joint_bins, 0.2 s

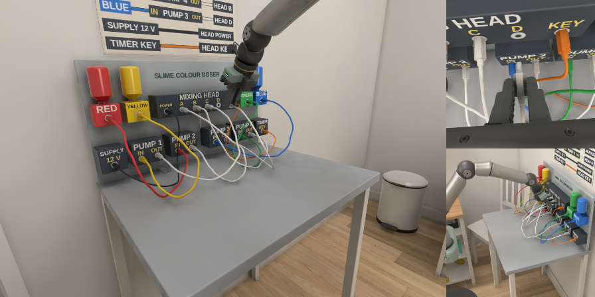R joints 15 32 11 81 -3 34 -5, 736 -76 210, 55 0 -84, 0 -100 0, 13. Torso joints 432. Camera 127 422 287, 76 -58 -28, -61 -79 -4

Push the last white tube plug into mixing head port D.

128 128 128 128 128 128 128 0 128
